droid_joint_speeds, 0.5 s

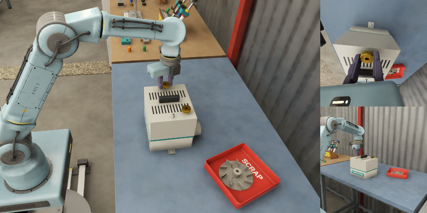R joints -16 28 -5 76 -25 91 54, 593 122 167, 0 0 -100, 94 34 0, 28. Torso joints 393. Base. Camera 437 -581 715, 13 72 -68, 99 -15 3

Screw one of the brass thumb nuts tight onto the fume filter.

[-0.25, 0.01, -0.47, 0.04, 0.23, 0.00, 1.81, 0.98, 0.000, 0.000, 0.000, 0.000]
